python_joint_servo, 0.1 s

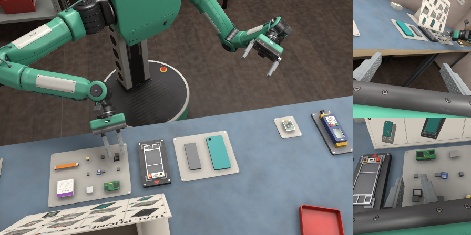R joints 102 80 -104 124 -143 66 76, 604 -454 873, 79 -26 -56, -32 -95 0, 31. L joints 32 22 0 108 -92 79 -15, 615 175 914, 36 -92 -19, -85 -40 34, 110. Torso joints 434. Base. Camera 1087 -582 1755, -45 35 -82, 60 80 2
right.servo_j([1.783, 1.399, -1.811, 2.169, -2.500, 1.145, 1.330])
right.gripper.move(0.031)
left.servo_j([0.556, 0.391, 0.003, 1.889, -1.608, 1.370, -0.269])
left.gripper.move(0.110)
torso.move(0.434)
base.move(0.000, 0.000, 0.000)

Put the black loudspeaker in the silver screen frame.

right.servo_j([1.775, 1.357, -1.827, 2.179, -2.543, 1.271, 1.456])
left.servo_j([0.557, 0.391, 0.003, 1.890, -1.608, 1.370, -0.268])
